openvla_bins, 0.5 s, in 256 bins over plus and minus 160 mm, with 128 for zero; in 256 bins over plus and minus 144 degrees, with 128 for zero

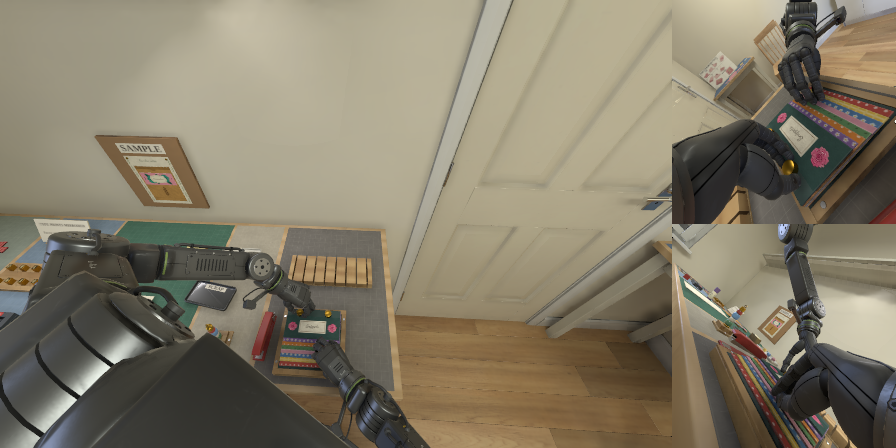R -52 332 652, -43 18 88, -51 -86 -7, 0, tips 8 34 102, 17 38 104, 3 42 106, -10 51 101, -23 40 92. L -103 246 722, -2 69 72, -98 -15 12, 17, tips 14 -24 104, 20 -53 105, 5 -54 105, -8 -34 53, -18 -33 48. Base. Head 33 46. Camera 739, 0 -69 -72

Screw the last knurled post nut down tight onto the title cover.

128 128 128 128 128 128 0 128 128 128 128 128 128 128 128 128 128 128 128 128 128 128 128 129 128 128 142 143 0 129 111 121 127 136 125 128 137 124 128 128 125 129 127 124 128 128 128 128 128
